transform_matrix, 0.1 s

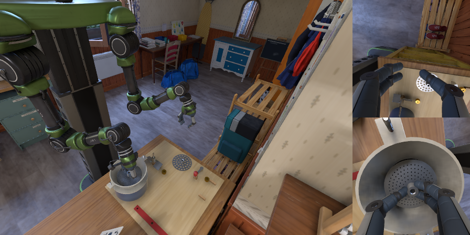R 435 -85 929, -10 1 -99, -98 18 10, 11, tips 0 -14 144, 12 14 146, -12 14 146. L 442 352 974, -6 0 -100, 100 5 -6, 33, tips 0 26 145, 12 -25 146, -12 -25 146. Base. Camera 868 -329 1654, -47 63 -62, 77 64 7
right matrix: -0.177 -0.979 -0.101 0.435 -0.984 0.177 0.010 -0.085 0.008 0.101 -0.995 0.929; gripper: 0.011; thumb: 0.000 -0.014 0.144; index: 0.012 0.014 0.146; middle: -0.012 0.014 0.146
left matrix: -0.046 0.997 -0.058 0.442 0.999 0.046 -0.004 0.352 -0.001 -0.058 -0.998 0.974; gripper: 0.033; thumb: 0.000 0.026 0.145; index: 0.012 -0.025 0.146; middle: -0.012 -0.025 0.146
base: 0.000 0.000 0.000

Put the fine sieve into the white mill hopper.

right matrix: -0.177 -0.979 -0.104 0.435 -0.984 0.176 0.016 -0.086 0.002 0.105 -0.994 0.912; gripper: 0.000; thumb: 0.000 0.003 0.136; index: 0.012 -0.001 0.139; middle: -0.012 -0.002 0.139
left matrix: -0.046 0.997 -0.057 0.442 0.999 0.046 -0.004 0.352 -0.001 -0.057 -0.998 0.975; gripper: 0.034; index: 0.012 -0.025 0.147
